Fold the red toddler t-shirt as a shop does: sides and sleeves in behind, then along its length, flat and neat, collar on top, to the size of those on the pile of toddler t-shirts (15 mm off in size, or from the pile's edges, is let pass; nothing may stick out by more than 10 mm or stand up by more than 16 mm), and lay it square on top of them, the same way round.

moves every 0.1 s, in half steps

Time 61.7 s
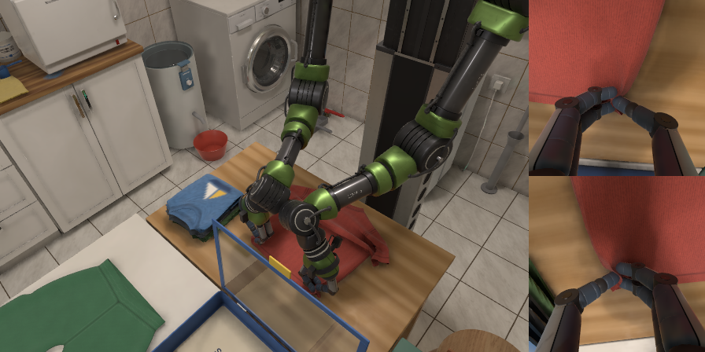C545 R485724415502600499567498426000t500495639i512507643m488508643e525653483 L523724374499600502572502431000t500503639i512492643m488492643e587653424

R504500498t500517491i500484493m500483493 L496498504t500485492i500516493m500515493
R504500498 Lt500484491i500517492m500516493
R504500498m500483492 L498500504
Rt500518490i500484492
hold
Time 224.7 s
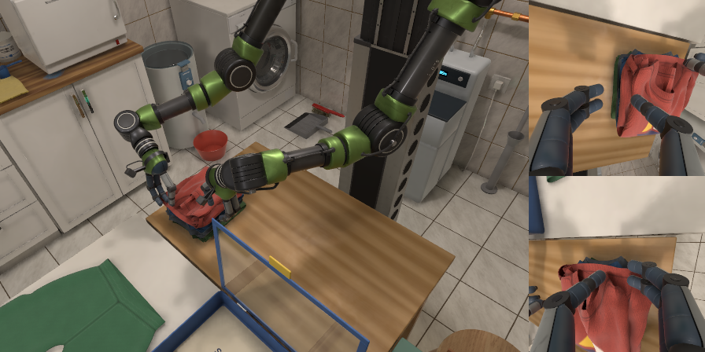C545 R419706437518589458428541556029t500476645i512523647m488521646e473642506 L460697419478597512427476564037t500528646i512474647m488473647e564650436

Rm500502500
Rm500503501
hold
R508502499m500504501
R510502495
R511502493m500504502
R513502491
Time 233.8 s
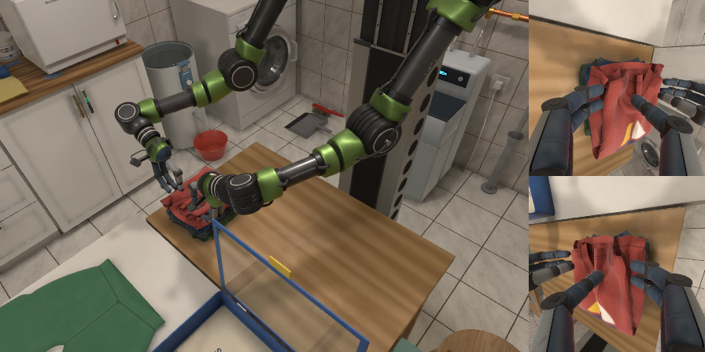C545 R425701446531586458431550552037t500473646i512526647m488527647e475644510 L448700424458586528438450560037t500528646i512474647m488474647e560647433

R511488537492500503500 L537490509504500500500
R517494535494500503500 L535494513504500500500
R521498532496500500500 L532498519
R523502532496500500500 L530502523504502502500
R525506530 L528504525
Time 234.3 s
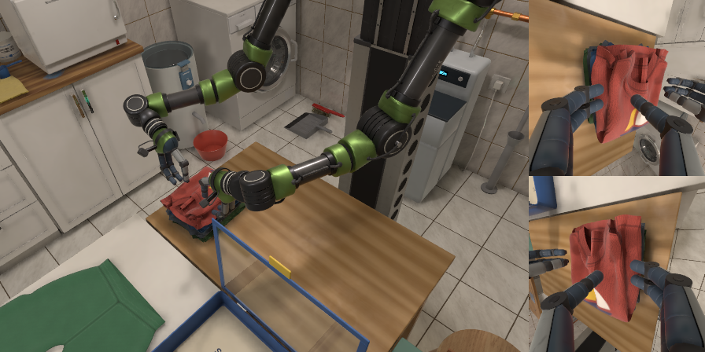C545 R429700454529584455431552550037t500473646i512526647m488527647e481649515 L455700428457585531438448559037t500528646i512474647m488474647e567651436

R522508524496500500500 L526506522
R520510518 L522510518502500500500
R517510508500500498500 L511512515504500500500
R516512502504500496500 L503514514504500498500
R514512495506498495500 L497514512
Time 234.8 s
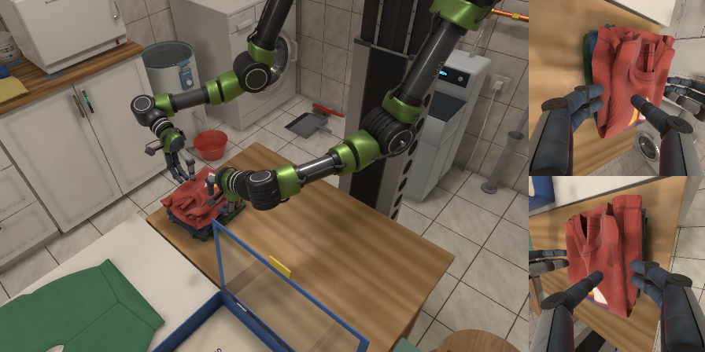C545 R432703457531583454431553550037t500473645i512526647m488527647e484651517 L457703432458585533438447558037t500528646i512474647m488474647e570653438

R513510493506498495500 L493512511502500498500
R511508491 L493512509
R511508493502500498500 L495510509
R509506493 L497506506
R509504493502500498500i500500499 L497504506
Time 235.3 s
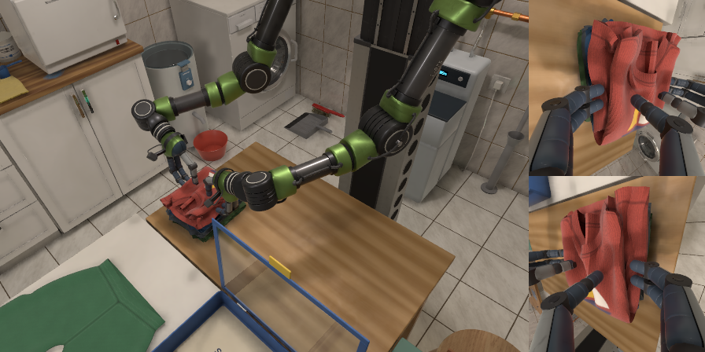C545 R434705455533584456432553551036t500473645i512526647m488526647e484651516 L456705434459585533438447558037t500528646i512474647m488474647e568652438

R509502493m500500499 L496502504m500499500
R507500493502500500500 L496500504i500499500
R507500493502500500500 L498500504
R508498495 L498500504
R510498495 L499500506
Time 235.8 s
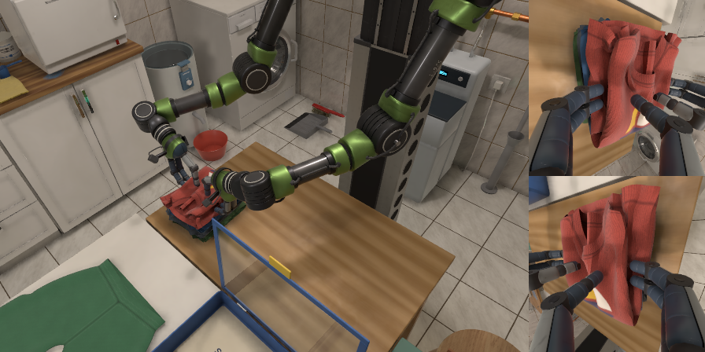C545 R435705454533584458433553552036t500473646i512526646m488526646e485651515 L454705435459585533438447558037t500528646i512474647m488474647e567652438

R508498495m500501501
L500498504
hold
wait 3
R502500502t500503499i500499500m500498500 L504500500t500497499i500502499m500501499
Rt500511497i500492499m500492498 L504502498t500492498i500506499m500505499
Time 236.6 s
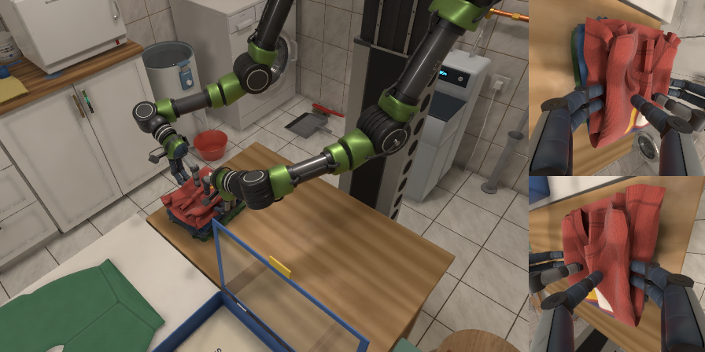C545 R436705453534584458433553552036t500473645i512526646m488526647e485651515 L454705435459585533438447558037t500527646i512474647m488474646e567651439

R500502504t500522492i500484496m500484495 L506502497t500497499i500502500m500502500
R500502504t500529487i500477492m500476492 L506502495t500490497i500508498m500508498
R498502504i500481493m500480493 Lt500499501i500502501m500502501
R500502504502500500500t500509497i500490497m500489497 L506502497t500495499i500505499m500504499
R500500502t500504500i500495500m500494499 L506500497t500484494i500513496m500513496
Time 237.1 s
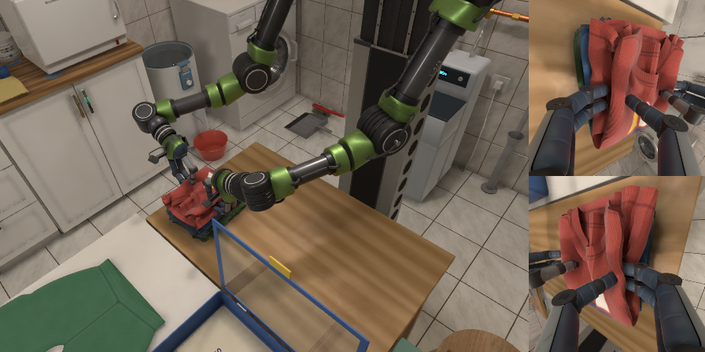C545 R435706454534584458433553552000t500493639i512510642m488510643e484651515 L455706434459585533438447558023t500520644i512480646m488479646e567652438

R500500502t500501502i500498501m500497500 L506500497t500473487i500522491m500522492
Rt500499502i500500501m500499500 Lt500478489i500518493
R502498502t500498502i500501501m500499501 L504498500498500500500t500488495i500512497m500511497
R504496500505502506500t500497502i500502501m500501501 L502496500493500495500t500491497i500508498m500507498
R504494500509502511500t500494503i500504502m500503502 L502494502489500489500t500494498i500506498m500505499
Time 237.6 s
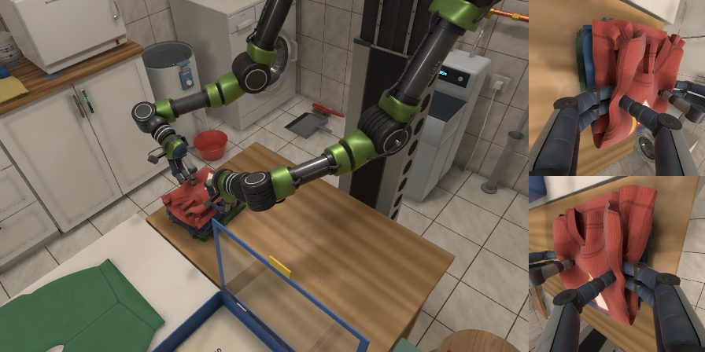C545 R435706454533585459433552553004t500490642i512511645m488512645e484651515 L455706434459586532437449558003t500509641i512490644m488489644e568652438

R506492497516502519500t500492503i500505502m500505502 L500492502482500484500t500495499i500504499m500504500
R504490498520504522500 L500492504478498480500t500498500i500502500m500502500
R504490498523504526500 L500490502476498476500t500500501i500500501m500500501
R504492498523504526500 L500490502476498476500t500501502i500500501
R504492500520502524500 L500490500478498478500t500502502i500500501m500499501
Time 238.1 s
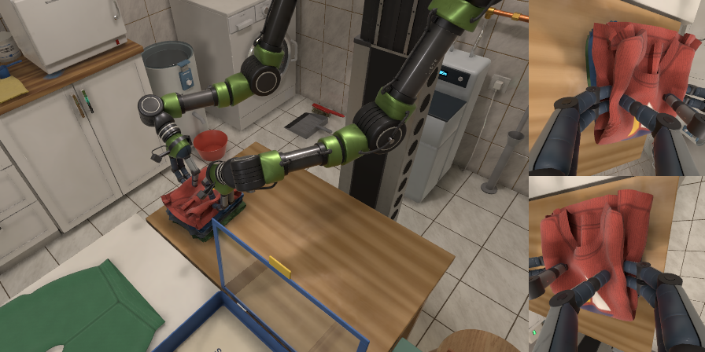C545 R435705454517594472427531561016t500483645i512516647m488516647e492653515 L455705434473595517430469564006t500511643i512488646m488487645e564650440

R502494500520504522500t500498500i500502500m500502500 L502494500478498480500
R500496502518502522500 L504496498478498480500t500503501i500498500m500499500
R498498502518502520500t500497500i500503500m500503500 L506496497480498482500t500505501i500496500m500497500
R496498504516502517500 L510496495482498484500t500508501i500493500m500494500
R495498507513502515500t500496500i500504500m500504500 L510498495487498487500t500506501m500496501
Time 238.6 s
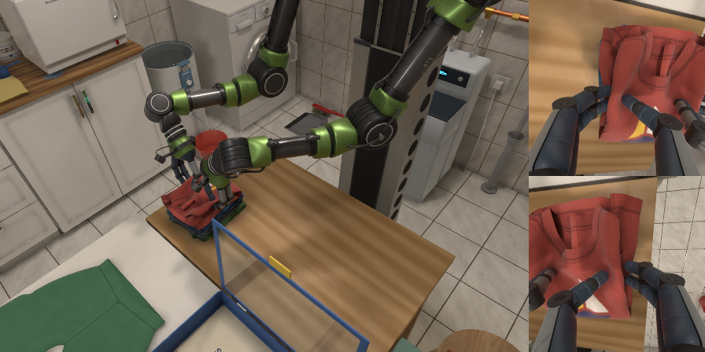C545 R434704455501599485425510565022t500480645i512519647m488519647e496655515 L456705433488599502426490566015t500517645i512485646m488484646e560648442

R495498507509502511500i500504500m500504500 L509498493489500489500t500507500i500493500m500494500
R493498507507502509500t500496500i500504500m500504500 L509498491493500491500m500496500
R491500509505502508500t500497500i500504500m500504500 L511500489493500495500t500506500i500494500m500494500
R491500509505500506500t500496500i500504500m500504500 L513500489496500496500t500505500
R491500509t500497500i500504500m500504500 L515500489498500496500t500506500i500496500m500495500
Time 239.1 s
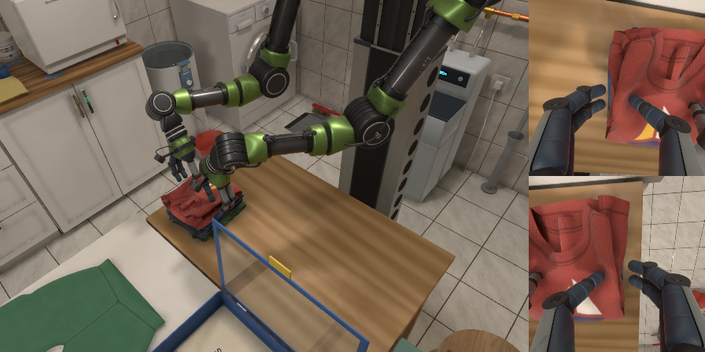C545 R431705457494599491425502566033t500474645i512524647m488525647e497655515 L458705431494600496425499567033t500526645i512476646m488476646e558648442

R491498507502500502500t500497500i500503500 L513498491t500505500i500496500m500496500
R492494505t500498500 L509496491t500504500
R494490501498500498500 L505492491500500502500
R494486499496500496500 L501486492502500504500
R494482497495500494500 L497482492505500506500t500499500
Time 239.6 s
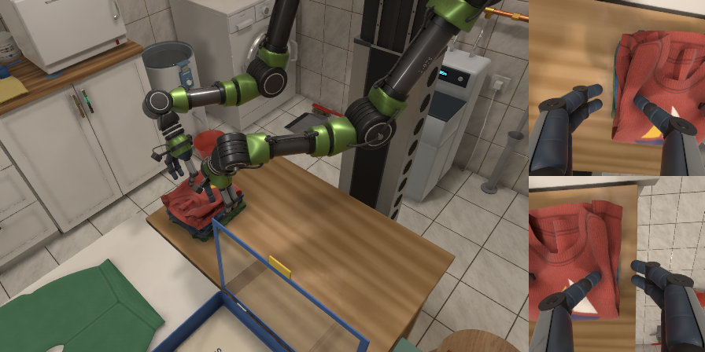C545 R429704457495599491425502566040t500470646i512527647m488527647e495655514 L459704429494600496425499567043t500532646i512472646m488473646e559648442

R495480492495498494500t500501500 L493480493507500507500t500498500
R495480486493498493500 L489480491507500507500t500497500
R494482480493498493500t500501500 L487482491507500509500
R494484478493500493500 L483484490507500509500
R494486476493500493500 L481486492507502509500t500499500
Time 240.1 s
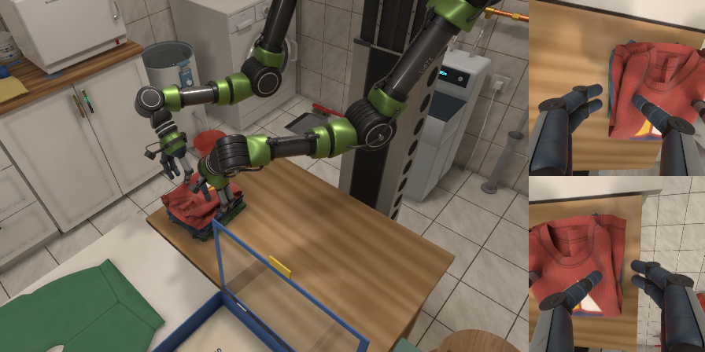C545 R427700454500599486425509565039t500471646i512527647m488527647e491653513 L456700427488599501426491566040t500530646i512472646m488473646e559648440

R496486476493500493500 L481486492507502507500
L487490495
L496494496
hold
R502498500
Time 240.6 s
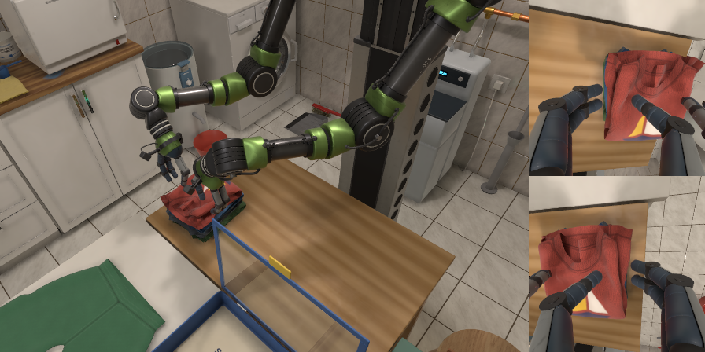C545 R426698451504599483425514565039t500471646i512527647m488527647e488651511 L453698426485599504427486567040t500529646i512472646m488473646e557646438

hold
R502498500498500500500
R498498496496498496500
R493498495493498493500
R489500491491498489500
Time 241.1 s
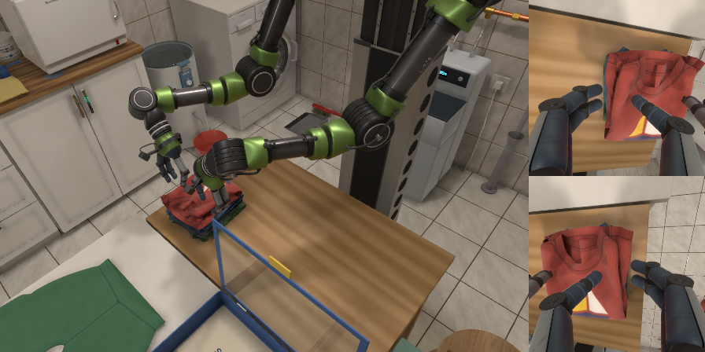C545 R426698450506598481425517564039t500471646i512527647m488527647e487651511 L453698426485599504427486567040t500529646i512472646m488473646e557646438

R489500491491498487500t500501500
R489502491491498487500
R487502491489498487500
R489504491489498485500
R487504489489498485500t500501500i500499500m500499500
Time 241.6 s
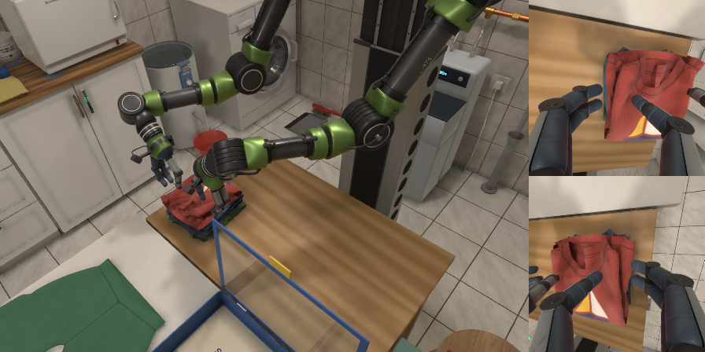C545 R423699448516595474426530561038t500472646i512527647m488527647e480647509 L453698426485599504427487567040t500529646i512472646m488473646e557646438

R489504489489500485500
R489506489489500485500
R491508487486500483500
R495510484486498483500
R501512484488498483500
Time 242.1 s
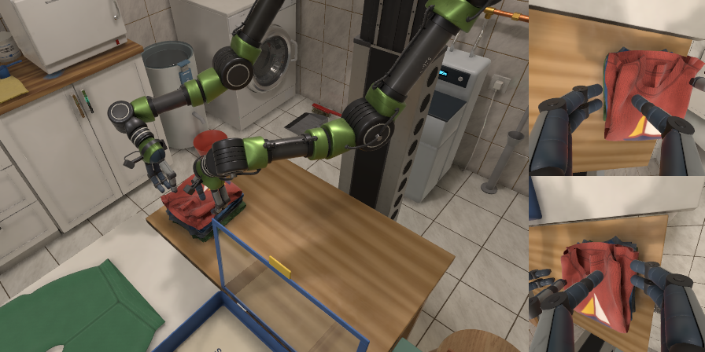C545 R420701445529589465431545557037t500473646i512527647m488526647e470641507 L453698426485599504427487567040t500529646i512472646m488473646e557646438

R505512486493498487500
R509514487495500488500
R513512489497500492500
R513510491
R513506491
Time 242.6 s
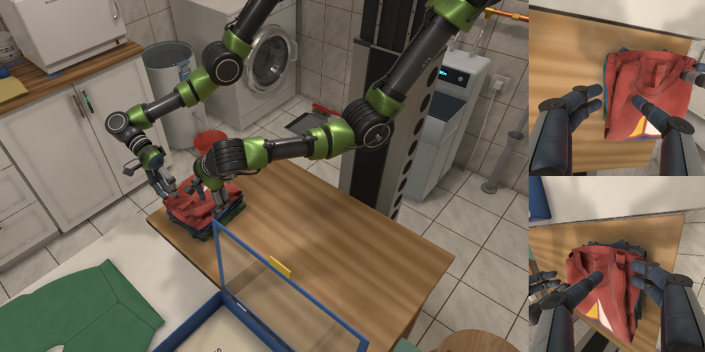C545 R421704442536585462435553554037t500473646i512527647m488526647e465636504 L453698426485599504427487567040t500529646i512472646m488473646e557646438

R513504491
R513500491
R513498493
R511498493
R511498493
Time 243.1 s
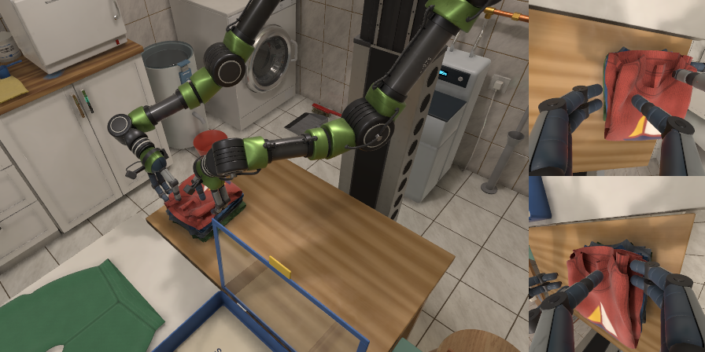C545 R423705440536585462435552554037t500473646i512527647m488526647e466637504 L453698426485599504427487567040t500529646i512472646m488473646e557646438

R511498491
R513498493
R511498493
R511498493
R511498493m500500499
